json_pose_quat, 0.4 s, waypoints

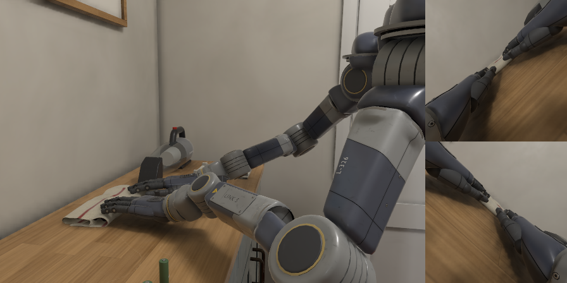R 595 -65 844, 45 13 -88, 85 24 47, 30, tips 56 104 74, 27 143 97, 4 153 101, -18 145 97, -40 123 85. L 592 74 843, 45 -12 -88, -86 23 -47, 31, tips 55 -104 74, 27 -146 94, 4 -154 101, -18 -145 98, -40 -123 85. Base. Camera 240 751 1178, 25 -96 -16, -97 -25 0
{"right": {"position": [0.595, -0.065, 0.844], "rotation": [0.145, 0.588, 0.773, 0.192], "gripper": 0.030, "thumb": [0.056, 0.104, 0.074], "index": [0.027, 0.143, 0.097], "middle": [0.004, 0.153, 0.101], "ring": [-0.018, 0.145, 0.097], "little": [-0.040, 0.123, 0.085]}, "left": {"position": [0.592, 0.074, 0.843], "rotation": [0.148, -0.592, 0.769, -0.189], "gripper": 0.031, "thumb": [0.055, -0.104, 0.074], "index": [0.027, -0.146, 0.094], "middle": [0.004, -0.154, 0.101], "ring": [-0.018, -0.145, 0.098], "little": [-0.040, -0.123, 0.085]}, "base": [0.000, 0.000, 0.000]}

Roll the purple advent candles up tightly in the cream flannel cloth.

{"right": {"position": [0.633, -0.065, 0.844], "middle": [0.004, 0.153, 0.102], "ring": [-0.018, 0.145, 0.098]}, "left": {"position": [0.630, 0.075, 0.842], "rotation": [0.148, -0.594, 0.768, -0.189], "thumb": [0.056, -0.103, 0.076], "middle": [0.005, -0.153, 0.102], "little": [-0.040, -0.122, 0.086]}}
